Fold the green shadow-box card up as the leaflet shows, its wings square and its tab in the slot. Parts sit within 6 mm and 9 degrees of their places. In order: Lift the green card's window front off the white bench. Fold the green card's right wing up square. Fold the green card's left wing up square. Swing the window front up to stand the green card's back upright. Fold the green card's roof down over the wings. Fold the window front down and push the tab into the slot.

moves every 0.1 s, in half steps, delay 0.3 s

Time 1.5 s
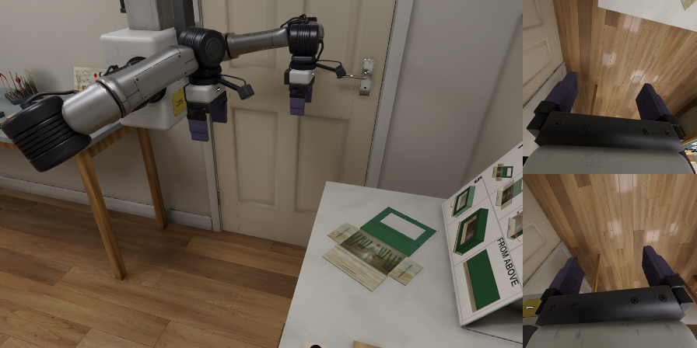C532 R466585431500600500470500405094e408562378 L524592482500600500470500404094e532556563

hold
B501500497
B503500489
B506500478
B510500467
B513501457
B515501448
B517501440
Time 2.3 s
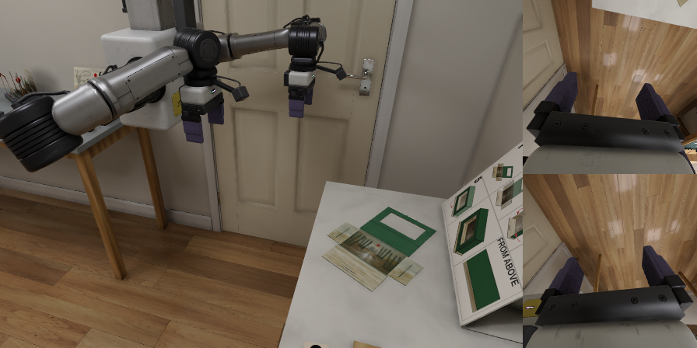C532 R463585428500600500466500406094e404562378 L523592477500600500466500406094e534556558

B518503433
B519504428
B520504424
B521506422
B520508421
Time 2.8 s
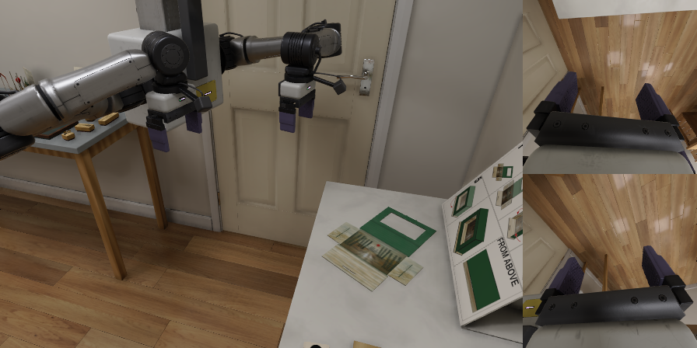C532 R448585418500600500446500416094e381562382 L517592452500600500446500416094e545556531

B518508422
B516508424
B515509428
B513508433
B510508440
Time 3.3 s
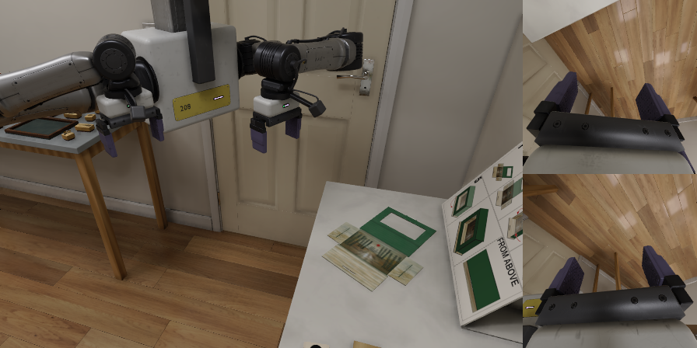C532 R426585412500600500424500435094e352562397 L502592425500600500424500435094e552556493

B508507448
B507505458
B505505468
B503504478
B501501488
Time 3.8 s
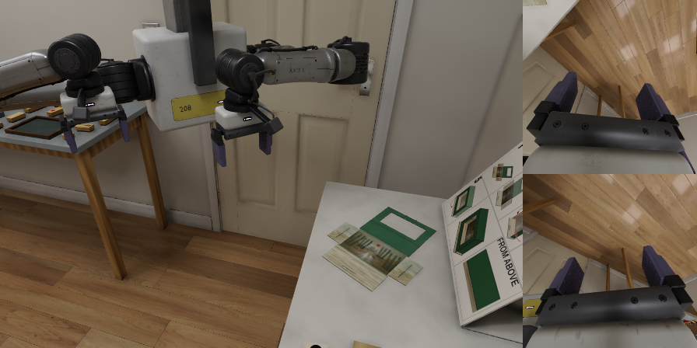C532 R408585415500600500411500454094e331562418 L485592410500600501411500454094e548556463

hold
hold
hold
hold
hold
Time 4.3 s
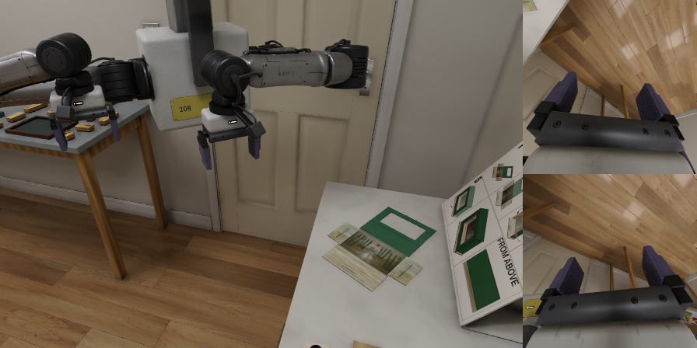C532 R403585417500600500409500459094e325562426 L480592407500600500409500459094e546556455

hold
E509501
E533504
E566508
E599512
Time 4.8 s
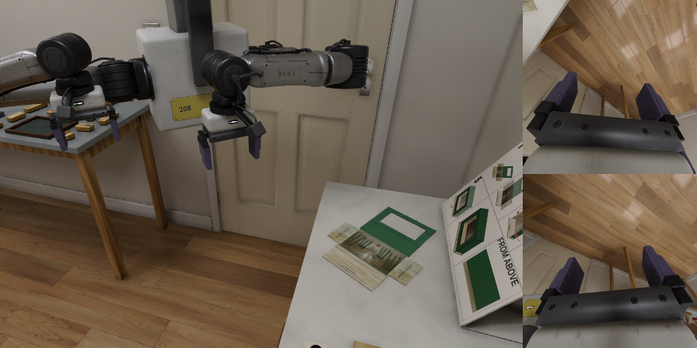C532 R403585417500600500409500459094e325562426 L480592408500600500409500459094e546556455

E623515
E635517
E632517
E615515
E585511
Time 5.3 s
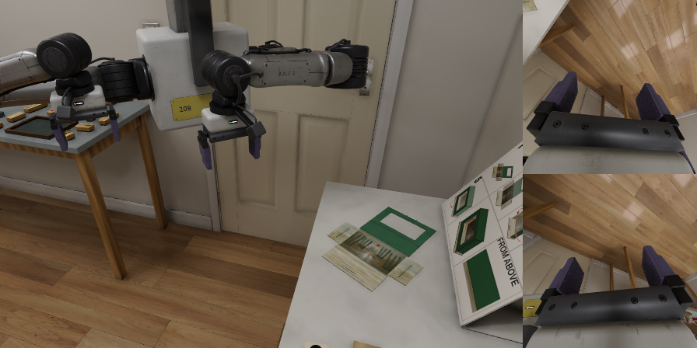C532 R403585417500600500409500459094e325562426 L480592408500600500409500459094e546556455

hold
hold
hold
hold
hold
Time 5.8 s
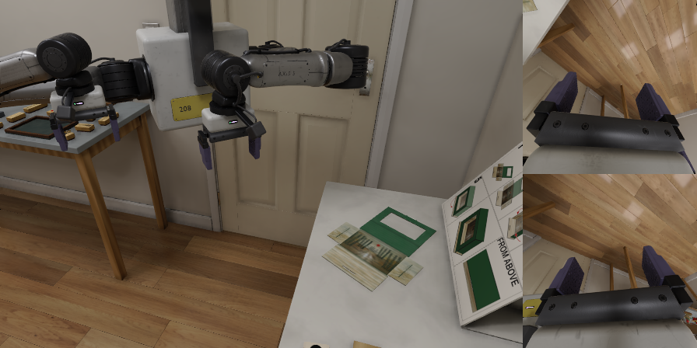C532 R403585417500600500409500459094e325562426 L480592408500600500409500459094e546556455

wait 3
Le499472506
Le495448511
Le492440513
Le493446515
hold
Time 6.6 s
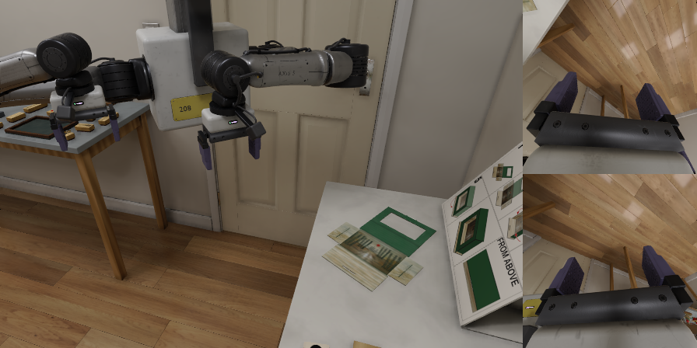C532 R403585417500600500409500459094e325562426 L480592408500600500409500459094e546554455

Le498486504
hold
hold
hold
R526508499502504492460 L523508506500498500460
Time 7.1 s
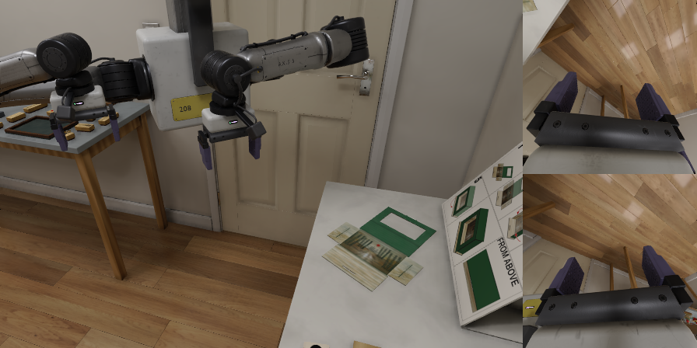C532 R403585417500600500409500459094e325562426 L480592408500600500409500459094e544543458

R558518499503508486460 L547518512500496500460
R584528498503508483460 L573526518500494500460
R598532498502508482500 L585530522500494500500
R603534497504508481460 L590532521500494500460e568516546
R605534498504508481460e567498449 L590534521500494500460e562514547
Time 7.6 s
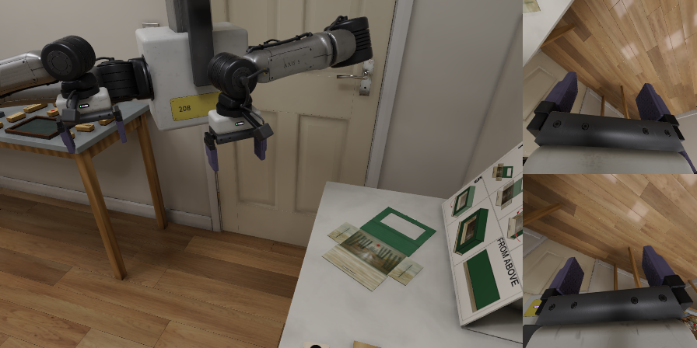C532 R409587417505600501408505462094e328562423 L484594409500600500409500458094e548544460

R604534496502508482460 L590532521500494500460
R604536496502510482460 L589534524500494500500
R604536496504510481460 L589534524502494499500
R604536499504508481460 L588536522502494499500
R603536497502508482466e578518466 L587536520500494500500e547522555
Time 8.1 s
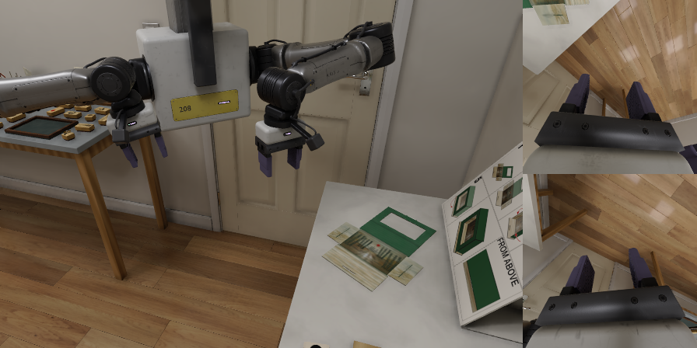C532 R436596416521598503407521469052e346561409 L508603414500600500412500453056e566549472

R604536496502508482500e579518470 L590536521500494500500e543518555
R604536496502510482500 L588536522500494500500e539522553
R604536496502510482500 L588536522500494500500e536522556
R601536496502508482500 L588536522500494500500
R601538496504508481500 L588536522499494498500
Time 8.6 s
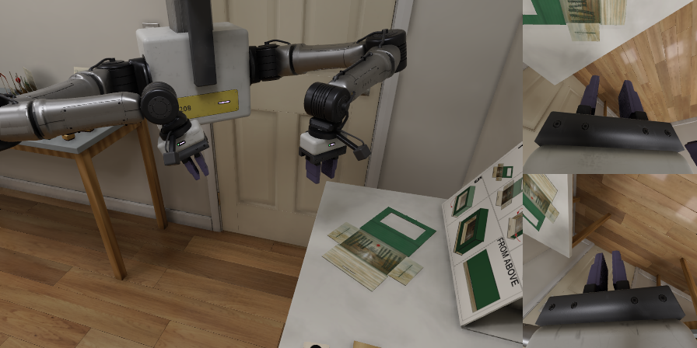C532 R464606415537593503410537478007e367567399 L532612421500600500415500448034e580555486

R601538496504510481500 L587538520499494498500
R601538496502510482500 L587540520500494500500
R601540496502508482500 L587540520500494500500e517518539
R600540494502508482500 L585540522500496500500e514514534
R600542494502510482500 L585540522500496500500
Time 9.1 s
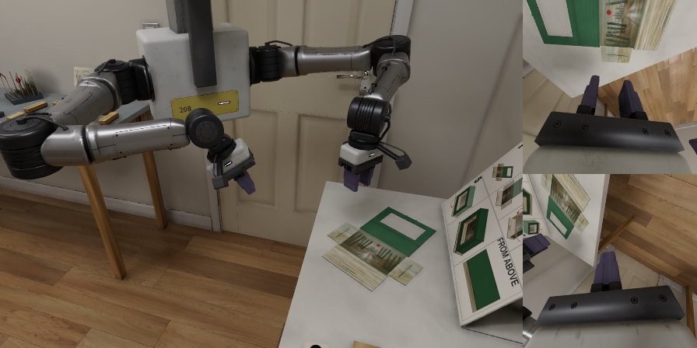C532 R492617414552585503416552487000e388577395 L556622427500600500418500443034e588562501

R599544495502510482500 L585544522500494500500
R599546495502510482500 L582548521500494500500
R595546493501510480500 L578548519499494498500
R583546494501510480500 L570546517499494498500
R569546494502510482500 L559546515500494500500
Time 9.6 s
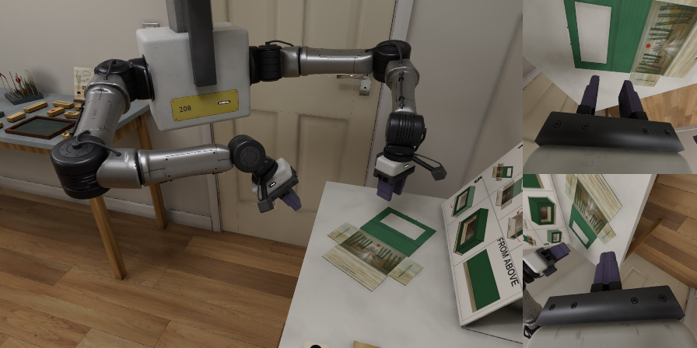C532 R519628414565576500424565495000e409590397 L580634432499600500421500439034e592568511

R548542496502508482500 L541542511500494500500
R531536496503508483500 L523536506499494498500e499508496
R514522495500506490500 L508522502
L502506499
hold
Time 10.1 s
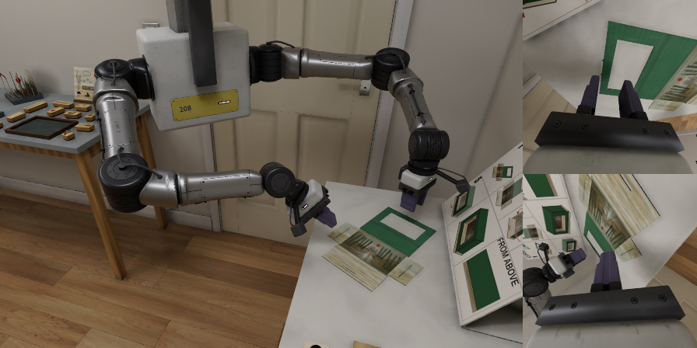C532 R540640413577564496436577502000e423604405 L597646437499600500424499435034e593575514

hold
hold
hold
R494506499 L500520500
R490512500502500499500 L497540499503500501500
R487516502 L496542501
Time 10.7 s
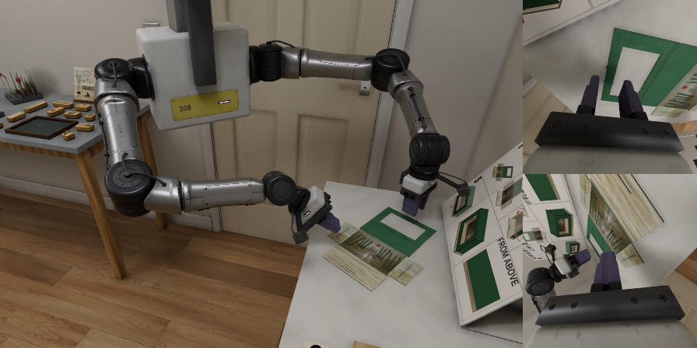C532 R542643412580560494440580504000e424608406 L599649437500600500425500434034e593575514

R485516503 L497530499
R487516502 L500522500
R490512500 L500516500
R494506499 L500508500
hold
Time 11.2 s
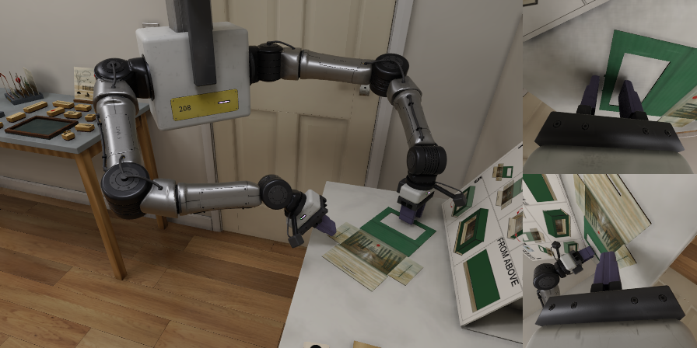C532 R539646413580560494440580505000e421611407 L598657437500600501425500434034e592578511

hold
hold
L500508500500500500495
hold
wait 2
L500508500500500500495
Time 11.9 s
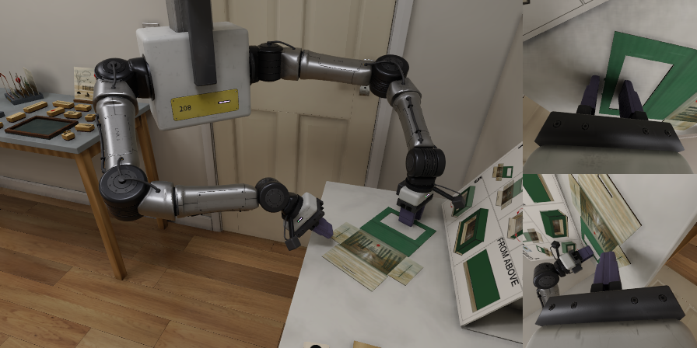C532 R538648413580560494440580505000e420612407 L598658437500600500425500434033e592579511

hold
L498508501500500500495
hold
L498508501500500500495
hold
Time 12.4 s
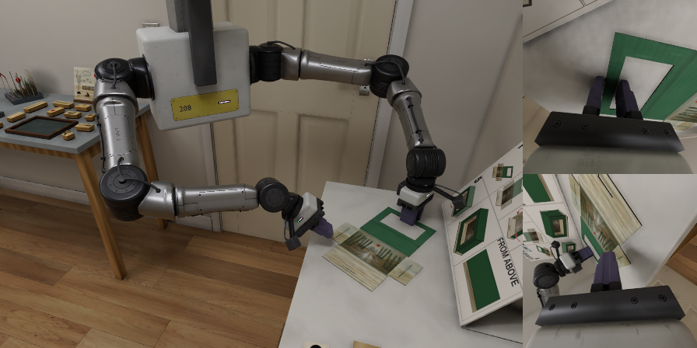C532 R538648413580560494440580505000e420612407 L598658437500600500425500434020e592579511

hold
L498508501500500500505
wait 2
L508502487502512499500
L518496473502526499500
L521496464502530499500
L519496460502530499500
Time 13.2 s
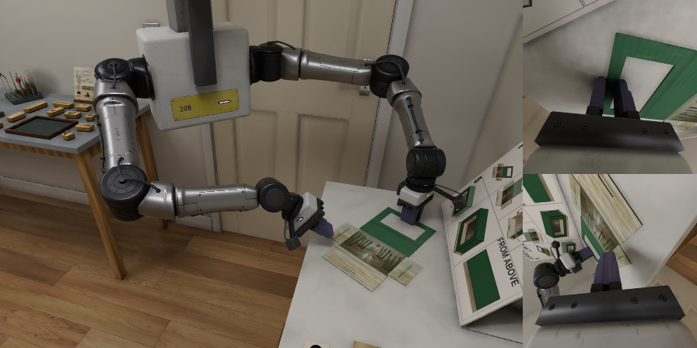C532 R538648413580560494440580505000e420612407 L599658437500600500424500435018e592579511

L516494463502530499500
L513490462501530497500
L512488460501530494500e483496458
Re501496497 L509488460501530494500e482494459
L506486459501530494500
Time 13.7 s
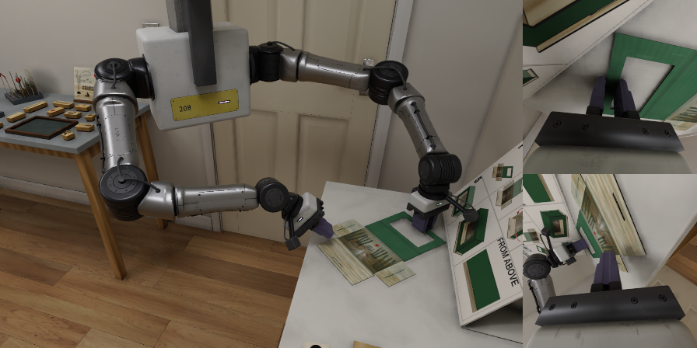C532 R538648413580560494440580505000e420612407 L604657427501600502409502458018e589581502

L504488461499530496500
L502494460501530497500
R501504502 L499500460502530499500
R507518500 L497496456499530498500
R513532498 L496492462499526496500
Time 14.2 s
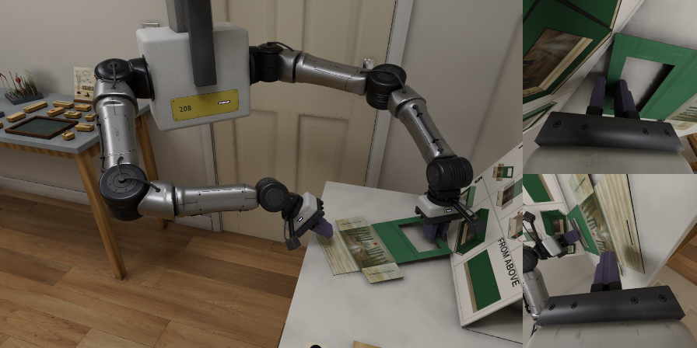C532 R538648413580560494440580505000e420611406 L606654416506600501401506486018e584581491

R514534500 L497494478501516497500
R507530500 L500498493
R503532501
R500532500
R498524501
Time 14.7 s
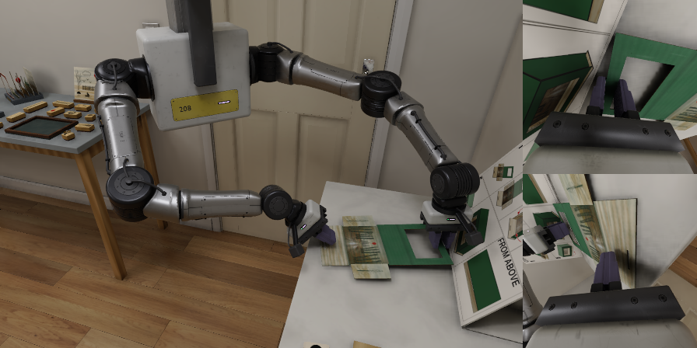C532 R540654412580560494440580505000e423614408 L605652407508600501401508507018e578583482

hold
hold
L496474501499500484500
L491446501497500468500
Re505504504 L484432501496500462500e515434519
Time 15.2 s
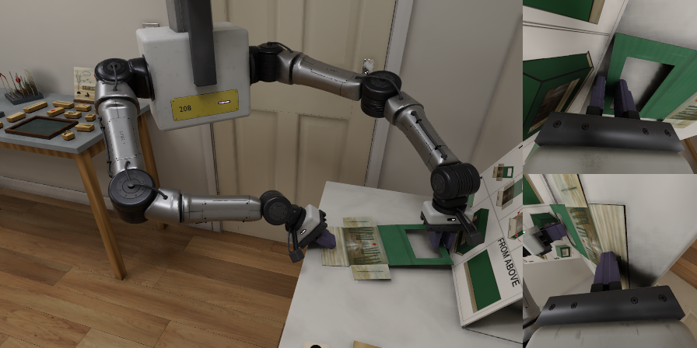C532 R540657412581559494442581504000e423616410 L605653407508600500401508507018e578583482

L480430502496500462500e508432512
L472430502497500463500e502440506
L468432503497500463500
L463434503497502463500
L458438502498502462500
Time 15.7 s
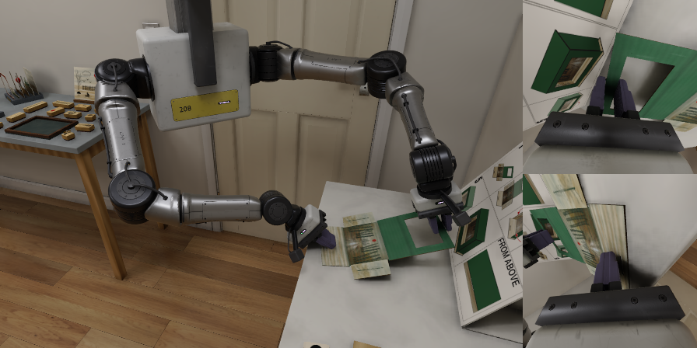C532 R540657412581558494442581504000e422617410 L602638408538593498408538507018e581570486

L453440503498500462500
L449444503497500463500
R498522501501500504500 L445448504497500463500
L442452504498500462500e467462469
L439456503498500462500
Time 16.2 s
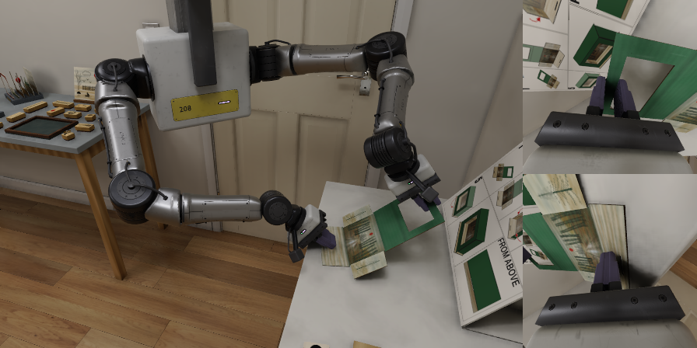C532 R540657412581558494442581505000e422617410 L591621408568573495427569506018e579558485

L436460505498500462500
L433464505498500462500
L436470505498500465500
L453482503499500477500
L481494501
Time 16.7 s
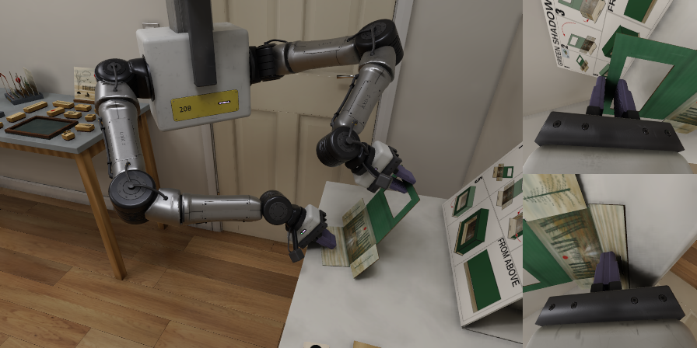C532 R541657412581558493442581505000e423617410 L576608410590543494457590503018e570550476

L520510498502500513500
L550524495504500531500
L563534496504500538500e543512541
L560538495503500539500e539514539
L555542496502500538500
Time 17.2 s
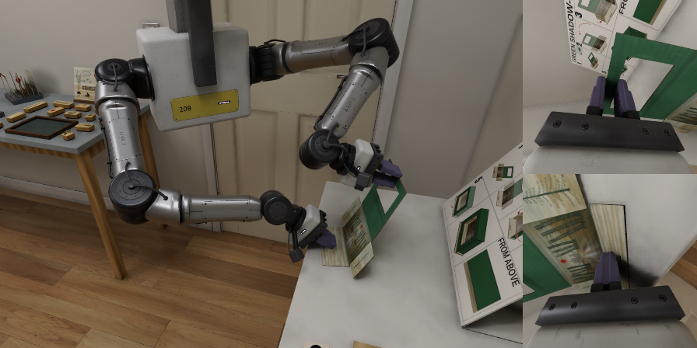C532 R541657412581558493442581505000e423617410 L572606410593537493463593503018e566548472

L552546498502500538500
L549550498502500538500
L545554498502500538500
L542558498502500538500
L539562500502500538516
